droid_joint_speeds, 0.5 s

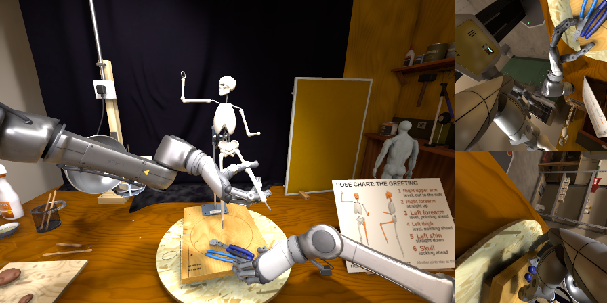R joints 48 56 -49 104 -76 43 62, 597 -73 71, 72 45 -53, -62 76 -21, 78, tips 11 4 133, 24 98 136, -4 97 134, -15 92 132. L joints 120 52 -123 100 32 56 -54, 568 -77 349, 19 -98 3, 81 18 55, 50, tips 10 -1 135, 25 -83 136, 6 -50 125, -3 -94 135. Torso joints 554. Base. Head 0 15. Camera 142 0 542, 97 0 -26, 0 -100 0

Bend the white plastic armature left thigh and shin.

[0.00, 0.00, 0.00, 0.00, 0.00, 0.00, 0.00, 0.41, 0.000, 0.000, 0.000, 0.000, 0.000, 0.000, 0.000, 0.000, 0.000, 0.000, 0.000, 0.000, 0.01, 0.00, 0.01, 0.00, 0.11, 0.07, 0.09, 0.66, 0.000, 0.000, 0.000, 0.000, 0.000, 0.000, 0.002, 0.014, 0.001, 0.000, 0.000, 0.000, 0.001, 0.000, 0.000, 0.000, 0.00, 0.00]
